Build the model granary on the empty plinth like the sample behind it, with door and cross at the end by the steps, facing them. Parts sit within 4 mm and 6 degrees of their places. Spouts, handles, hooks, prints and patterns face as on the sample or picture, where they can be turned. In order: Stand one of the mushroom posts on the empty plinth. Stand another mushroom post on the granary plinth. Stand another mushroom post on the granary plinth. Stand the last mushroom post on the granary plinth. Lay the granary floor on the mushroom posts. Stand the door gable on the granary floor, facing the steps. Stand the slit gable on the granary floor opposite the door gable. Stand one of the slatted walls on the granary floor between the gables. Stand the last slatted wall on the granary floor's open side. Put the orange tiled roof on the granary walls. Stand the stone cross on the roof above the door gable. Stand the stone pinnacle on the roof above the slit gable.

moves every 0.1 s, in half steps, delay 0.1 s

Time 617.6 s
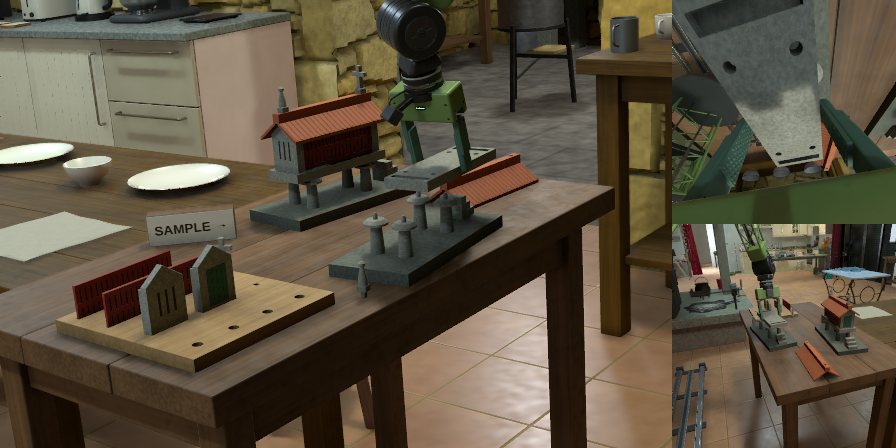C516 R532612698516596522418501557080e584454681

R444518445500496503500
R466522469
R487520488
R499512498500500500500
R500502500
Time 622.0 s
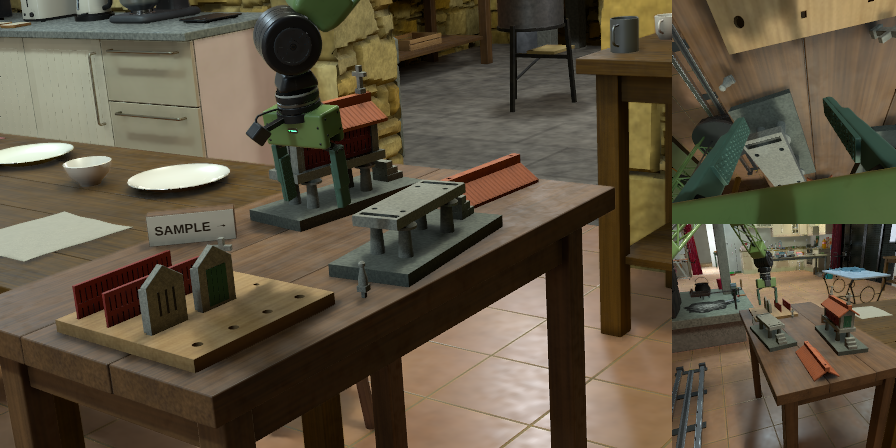C516 R481611656508599511420499560092e566474661

R408500431492504506500
R406500432491504508500
R408498434491504508500
R415500436492504506500
R423500442492504506500
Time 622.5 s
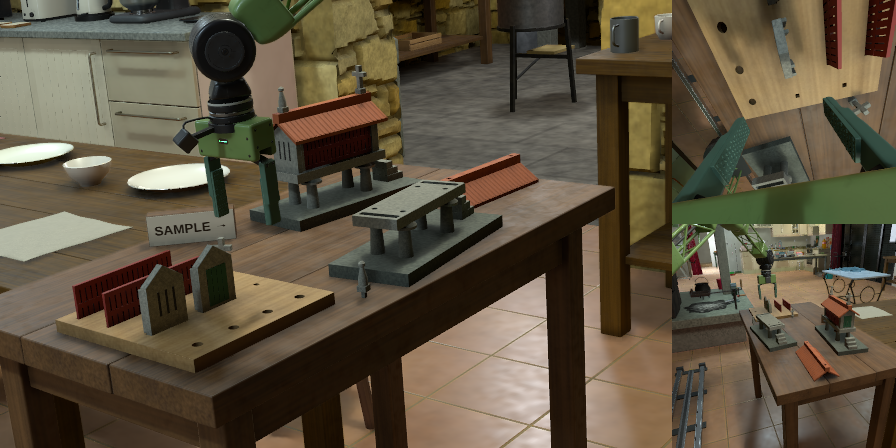C516 R456610637503600504422500563092e556491653

R442500460
R465500477497500503500
R485500489
hold
hold
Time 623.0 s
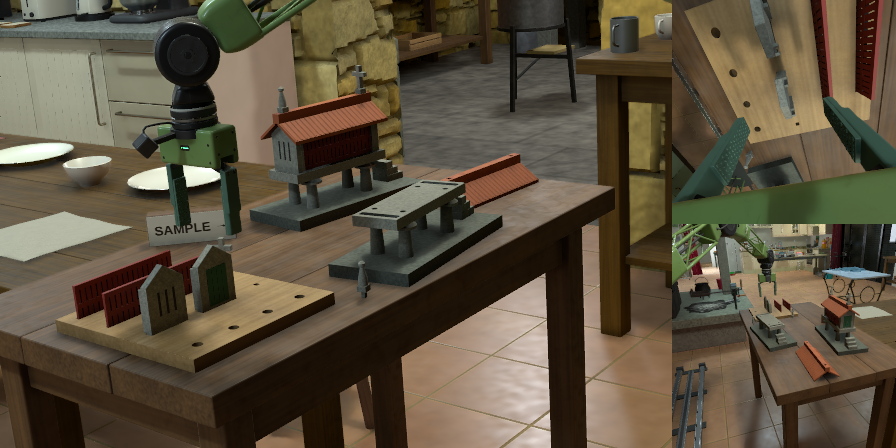C516 R445610629500600500423500564092e550503649

R500500500
R500502500500500500460
R500510500500500500460
R500520500500500500460
R500538500500500500460
R500552500500500500463
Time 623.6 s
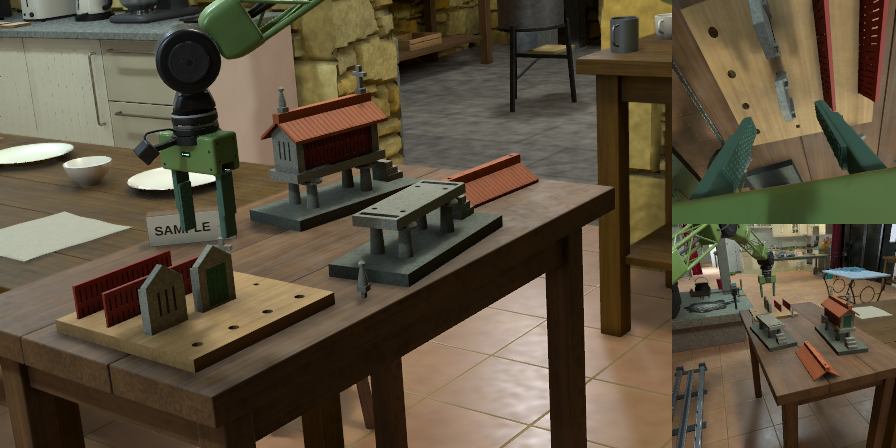C516 R445613629500600500423500564065e550504648

R500554500
R500546500
R500534500
R500522500
R500508500
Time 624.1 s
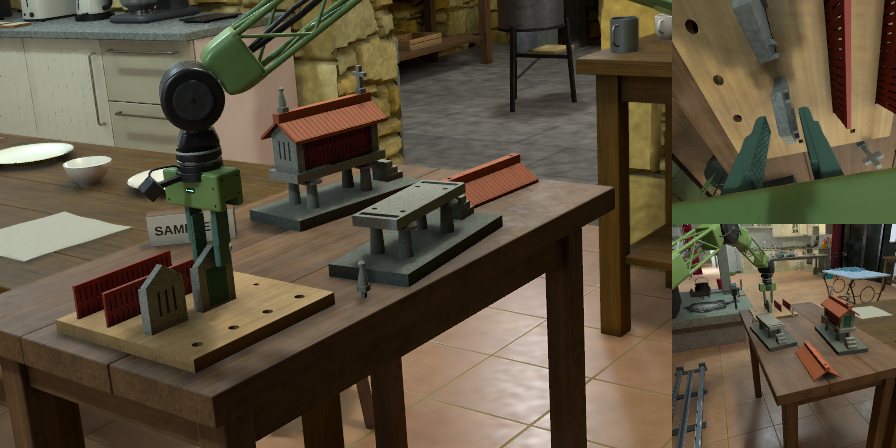C516 R445626629501600500423500564035e547511648

hold
hold
hold
R500500500500500500465
hold
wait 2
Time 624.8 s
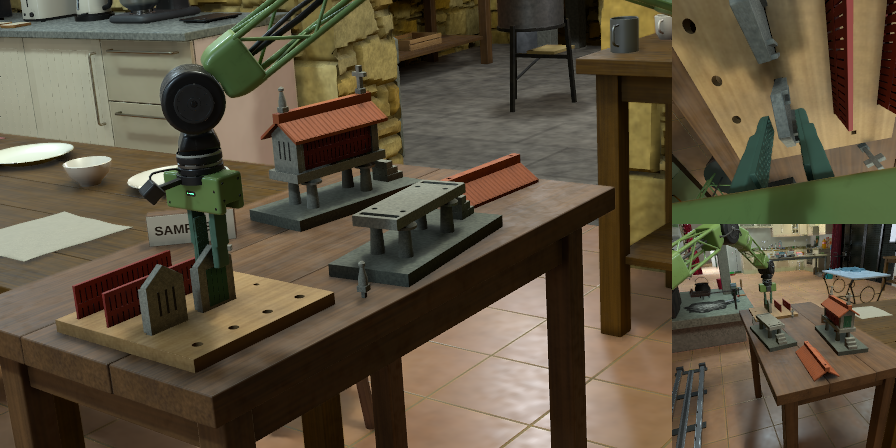C516 R445626629500600500423500564021e547511648

hold
hold
hold
hold
hold
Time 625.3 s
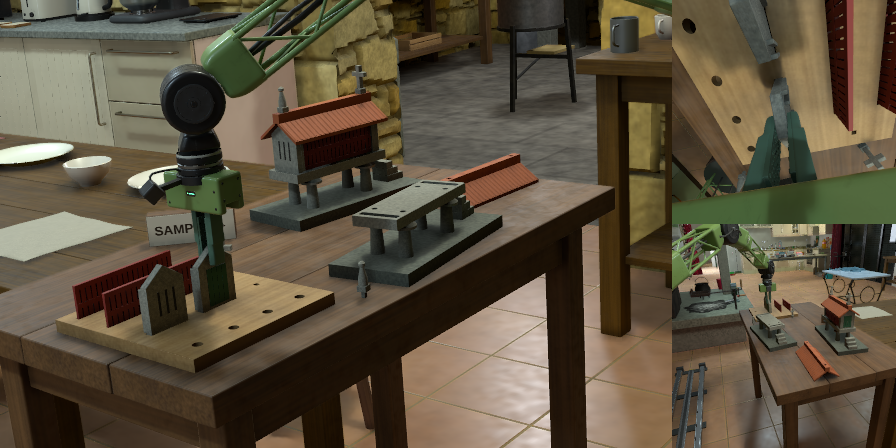C516 R445626629500600500423500564010e547511648

hold
R500488500
R500476500
R501462502500496500500
R506452508500490500500
R524442522500480500500
R542440535500470500500
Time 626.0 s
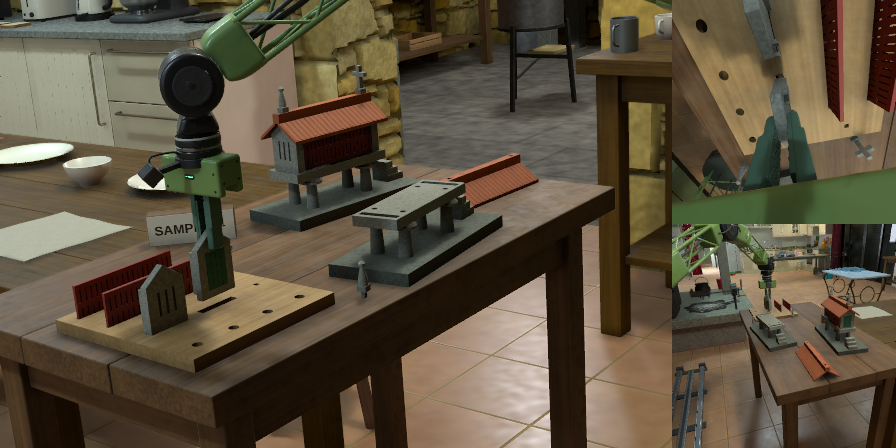C516 R446617631500600500420500560010e551503650

R556446547500466500500
R562460555500464500500
R567470558499464498500
R570476559500464497500
R569480560502464499500
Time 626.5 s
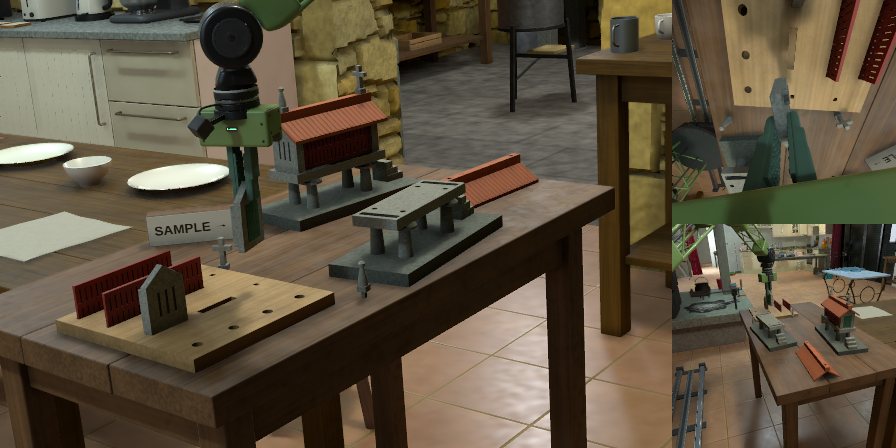C516 R461606643500600500406500533010e560485657

R569484560502464499500
R570486559500464500500
R570486561500464500500
R570486561502464499500
R570486561502464499500
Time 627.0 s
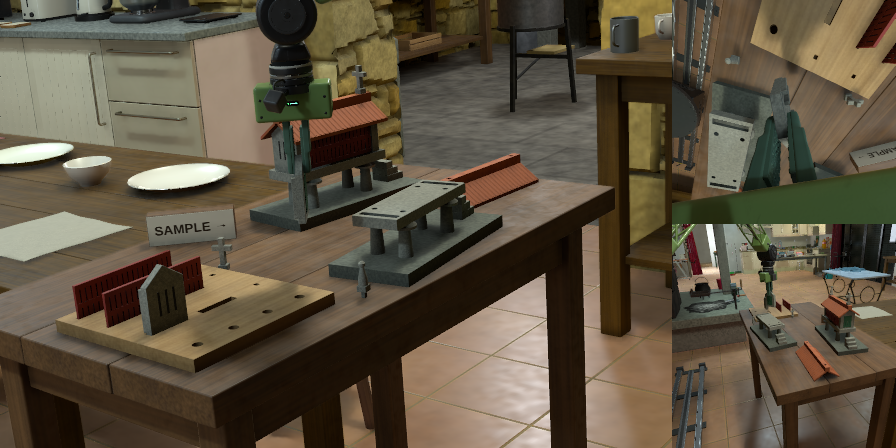C516 R480602659499600500400499499010e571468666

R570488561502464499500
R570486561499464498500
R570486559499464498500
R570486559502464499500
R569486560502464499500
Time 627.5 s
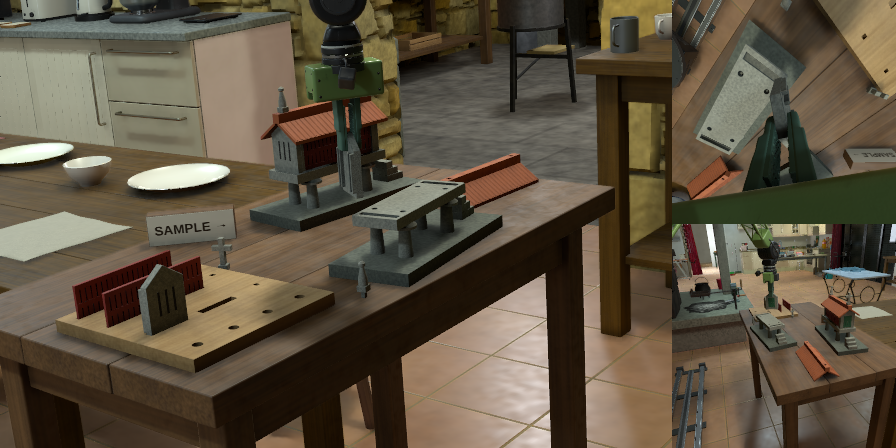C516 R499599676500600500406500465010e583455676

R569490560500464500500
R570492561500464500500
R571492560502464499500
R571498560502464499500
R569506560500464500500
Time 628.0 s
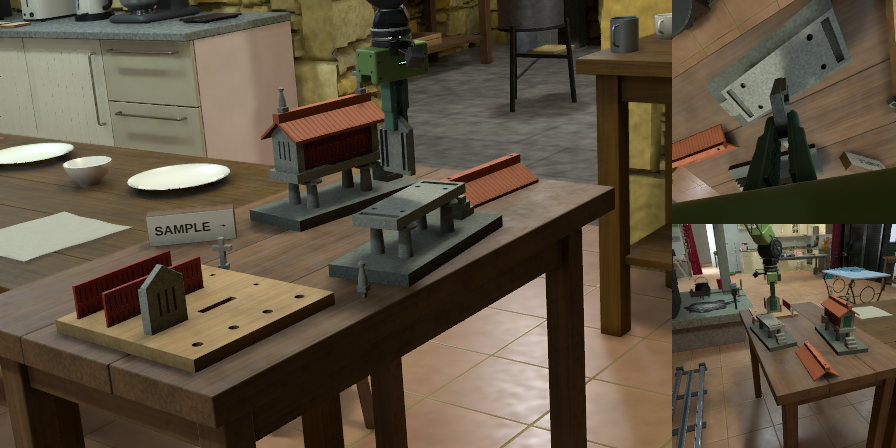C516 R518596693499600500424500436010e594445686

R564520554500466500500
R550534544502470499500
R529534525502480499500
R511528509
R501516502
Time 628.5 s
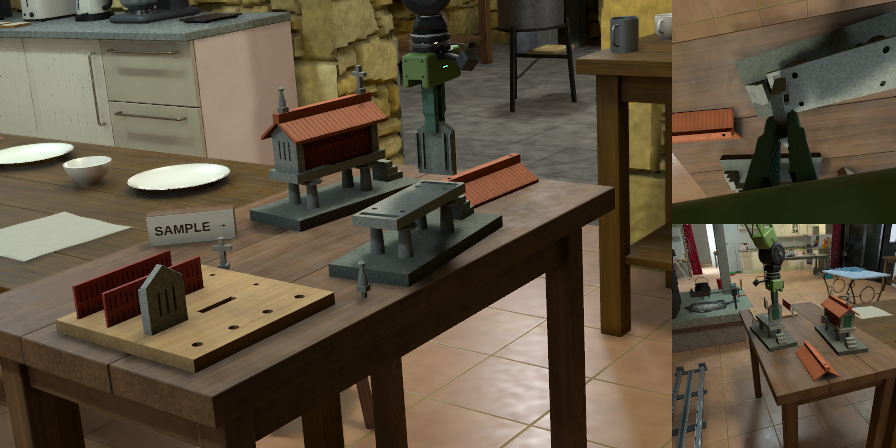C516 R533603706499600501445500416010e597444695

R499506498
hold
hold
hold
R500502500498500501500
R500506500
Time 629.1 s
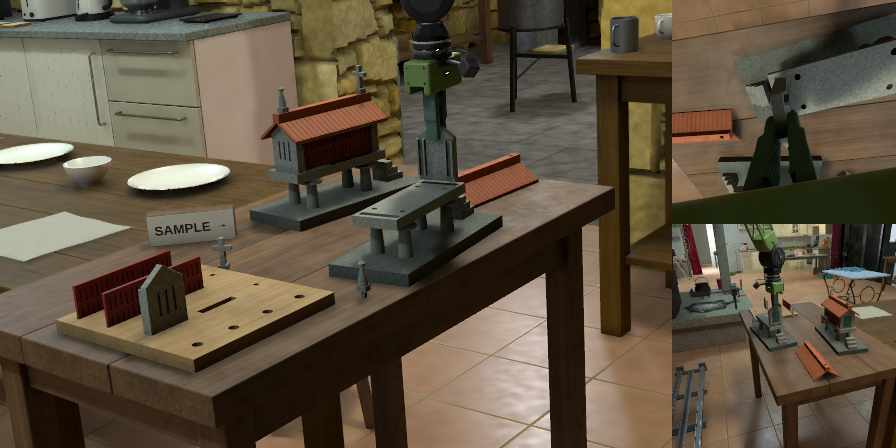C516 R533604705499600501445500416010e596444695

R500508500497500500500
R502508499
R500508500
R500500500
hold
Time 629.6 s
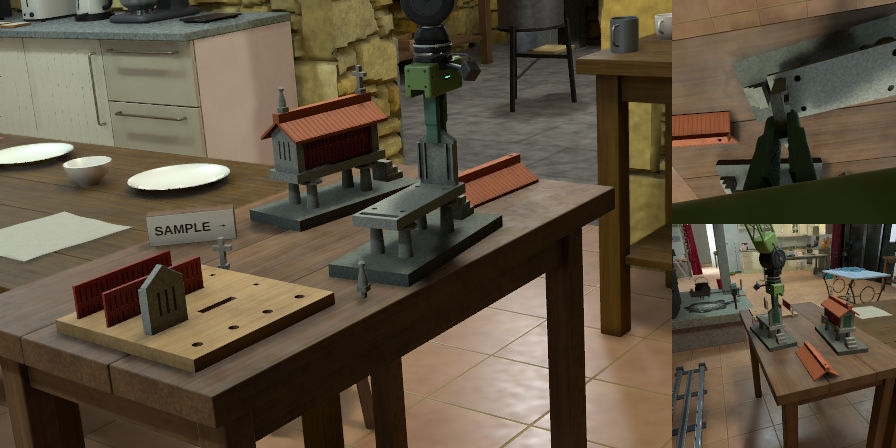C516 R533606705499600499445499416010e595445695

hold
hold
hold
hold
R502496499
R502494499503498500500
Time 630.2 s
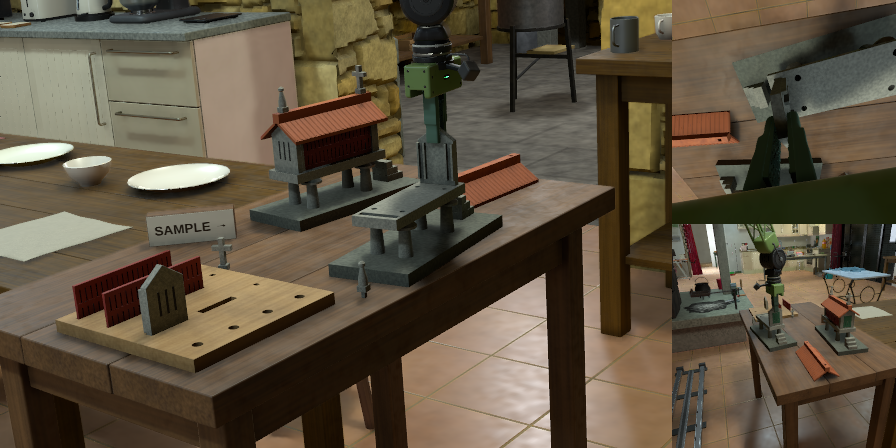C516 R533606705499600499445499416010e595445695

hold
hold
hold
hold
hold
hold
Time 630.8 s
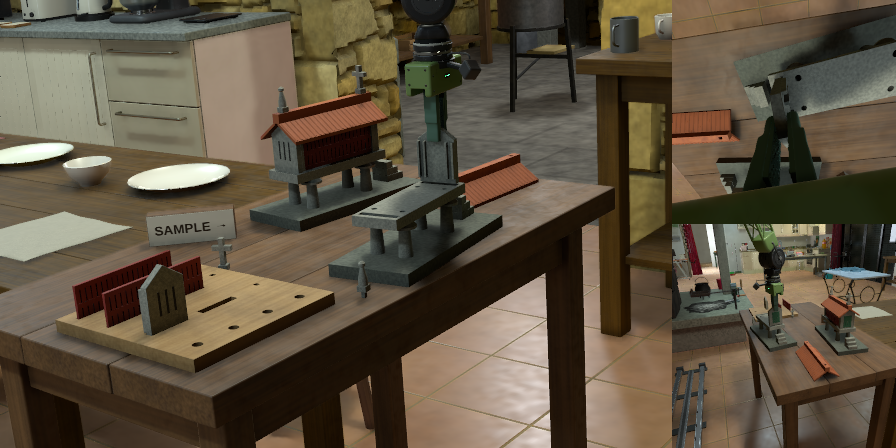C516 R533605705499600500446500416010e596445695

hold
R500504500
R500506500
R500508500
R500506500
R500506500
R500506500
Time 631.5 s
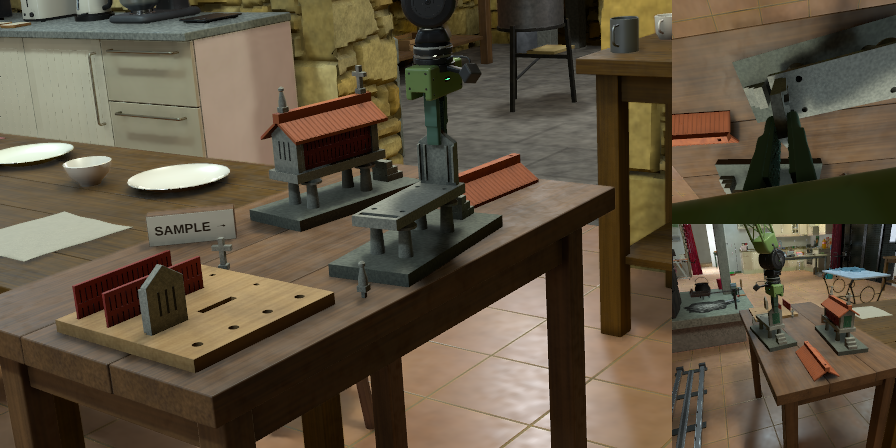C516 R533607705499600500446500416010e595446695

hold
hold
hold
R500500500500500500515
hold
hold
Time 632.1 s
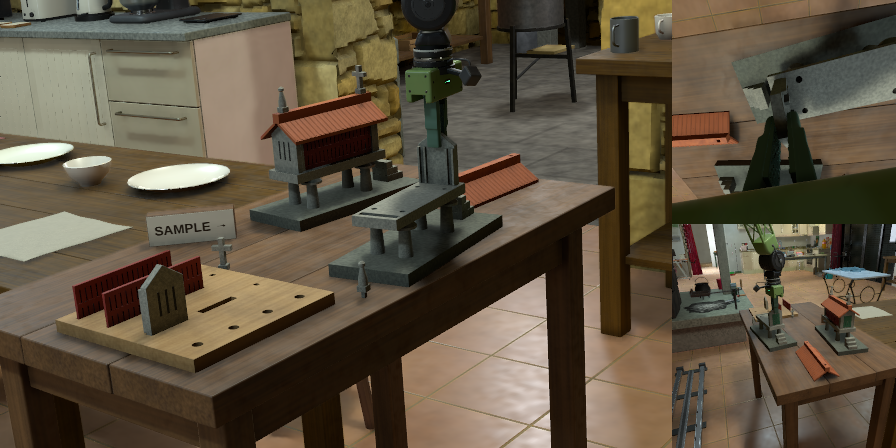C516 R533607705499600500446500416012e594446695

hold
hold
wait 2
R500488500500500500510
R500472500
R499456498
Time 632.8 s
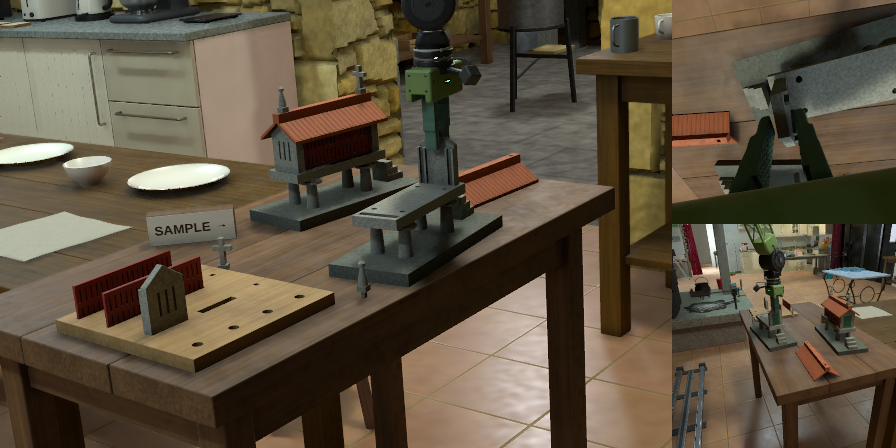C516 R533606705499600500446500416029e596444695

R493452495499504498500
R474460475499514498500
R451474455500524500500
R433492439500530497500
R424504431499536498500
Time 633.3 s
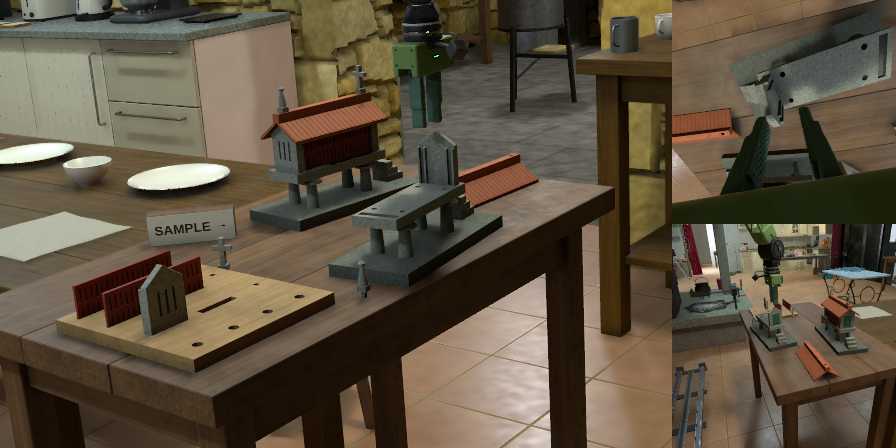C516 R528596700499600500438500422036e599442691

R421510428499538498500
R423512427499538498500
R420514426498538501500
R420516426498536501500
R421516428497536500500
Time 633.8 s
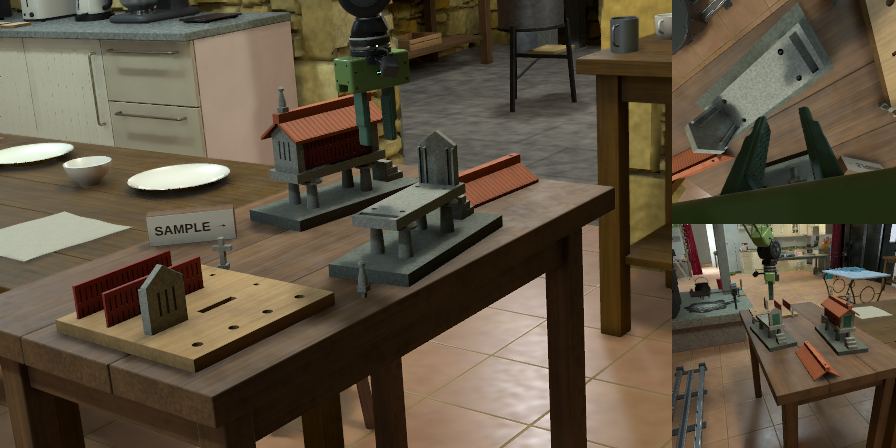C516 R506598680501600499415500448036e586452679

R420516429497538500500
R421516428498538501500
R423516427498538501500
R421516428498538501500
R420516429497536500500
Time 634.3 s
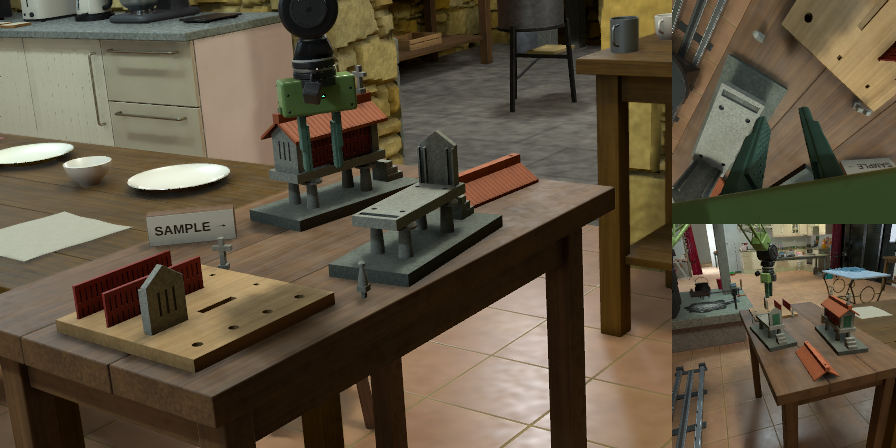C516 R485602660501600497402500481036e573466668

R421516428497536500500
R421516428498538501500
R421516428498538501500
R420516426497538503500
R418518428497538503500
